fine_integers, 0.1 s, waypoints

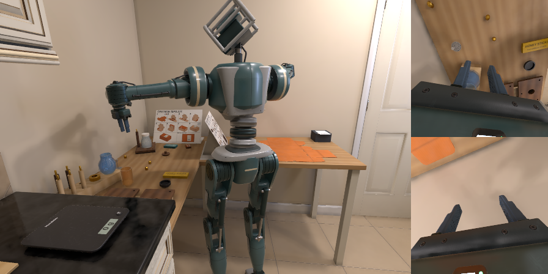R 647 -477 372, 41 -25 -88, 52 85 0, 80. L 332 559 261, 7 -9 -99, -76 -65 1, 37. Base. Camera -914 450 536, 92 -27 -28, -29 -96 -3
64656,-47695,37157,7142,25536,-1828,8004,33174,55941,26095,27997,-12893,1600,3681,0,0,0

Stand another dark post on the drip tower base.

64613,-47687,37195,7144,25529,-1840,8004,30925,58937,25871,29377,-9549,2034,3681,14,5,7
